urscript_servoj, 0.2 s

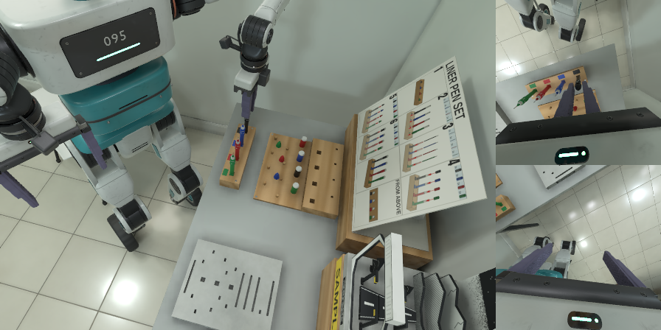R joints -17 133 38 133 -50 73 -123, 297 -225 261, 0 0 -100, 0 -100 0, 128. L joints 114 75 -115 141 -87 84 91, 288 272 135, 0 0 -100, -43 90 0, 21. Torso joints 366. Base. Camera 747 -195 817, -38 41 -83, 66 75 7
servoj([-0.2909, 2.3137, 0.6597, 2.3228, -0.8738, 1.2738, -2.1391]) # right
rq_move(0) # right
servoj([1.9937, 1.3022, -2.0090, 2.4624, -1.5193, 1.4669, 1.5821]) # left
rq_move(214) # left
set_torso([0.366])
set_base([0.000, 0.000, 0.0000])

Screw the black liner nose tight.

servoj([-0.2955, 2.3133, 0.6557, 2.3276, -0.8815, 1.2660, -2.1359]) # right
servoj([1.9926, 1.3029, -2.0199, 2.4641, -1.5300, 1.4578, 2.0543]) # left
set_torso([0.369])
set_base([0.000, 0.000, 0.0002])
